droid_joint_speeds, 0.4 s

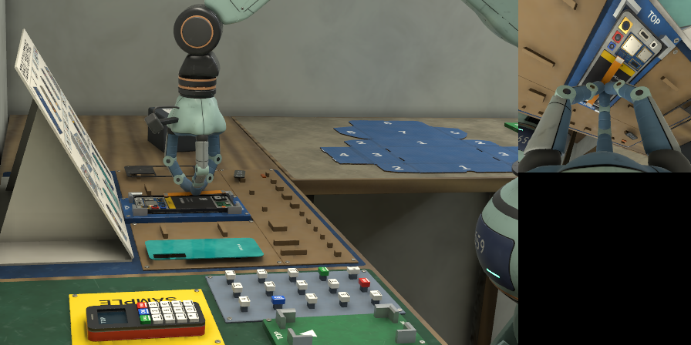R joints 6 38 87 1 48 72, 544 -64 42, -1 0 -100, 19 -98 0, 1, tips 0 -9 144, 6 4 144, -8 4 144. Torso joints 274. Base. Camera 622 1274 435, -13 -96 -26, -99 12 6

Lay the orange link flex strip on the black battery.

[-0.02, 0.02, -0.03, -0.02, 0.01, 0.17, 1.00, 0.000, 0.000, 0.000, 0.000, 0.000, 0.000, 0.000, 0.000, 0.000, 0.000, 0.000, 0.000, 0.000]
